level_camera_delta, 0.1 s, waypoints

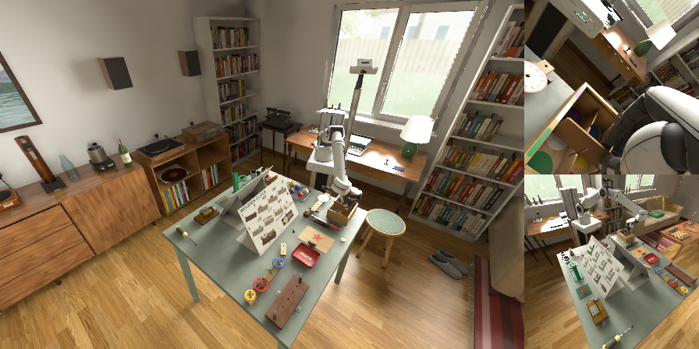R 535 958 1049, 19 98 -6, 62 -8 78, 0, tips 21 57 176, 33 75 178, 9 75 177, -14 61 79, -31 59 72. Base. Camera 1064, -1 56 83, 100 1 0

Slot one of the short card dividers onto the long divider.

R501509500500500500500t503523491i498490495m499489494r500500500l501499501 B500500500
